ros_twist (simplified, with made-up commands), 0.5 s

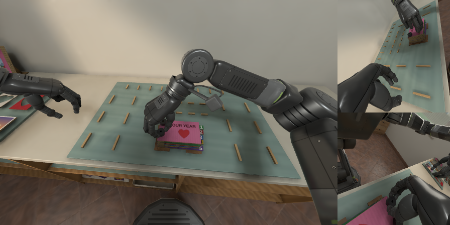R 390 27 99, 1 0 -100, -43 90 0, 19, tips 14 29 124, 24 63 125, 7 64 126, -10 43 56, -22 42 51. L 433 334 146, 0 0 -100, -58 82 0, 32, tips 15 -23 125, 24 -70 125, 6 -70 125, -10 -41 66, -21 -39 60. Base. Head 0 36. Camera 190 2 420, 66 0 -75, 0 -100 0

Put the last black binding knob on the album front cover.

right_twist: {linear: {x: -0.001, y: -0.001, z: -0.013}, angular: {x: 0.00, y: 0.05, z: 0.00}}
right_gripper: {position: 0.004}
right_thumb: {thumb_x: 0.004, thumb_y: 0.000, thumb_z: 0.000}
right_index: {index_x: 0.000, index_y: 0.000, index_z: 0.000}
right_middle: {middle_x: 0.000, middle_y: 0.000, middle_z: 0.000}
right_ring: {ring_x: 0.000, ring_y: 0.000, ring_z: 0.000}
right_little: {little_x: 0.000, little_y: 0.000, little_z: 0.000}
left_twist: {linear: {x: 0.000, y: 0.000, z: 0.000}, angular: {x: 0.00, y: 0.00, z: 0.00}}
left_gripper: {position: 0.032}
left_thumb: {thumb_x: 0.000, thumb_y: 0.000, thumb_z: 0.000}
left_index: {index_x: 0.000, index_y: 0.000, index_z: 0.000}
left_middle: {middle_x: 0.000, middle_y: 0.000, middle_z: 0.000}
left_ring: {ring_x: 0.000, ring_y: 0.000, ring_z: 0.000}
left_little: {little_x: 0.000, little_y: 0.000, little_z: 0.000}
cmd_vel: {linear: {x: 0.000, y: 0.000}, angular: {z: 0.000}}
head: {pan: 0.00, tilt: 0.00}
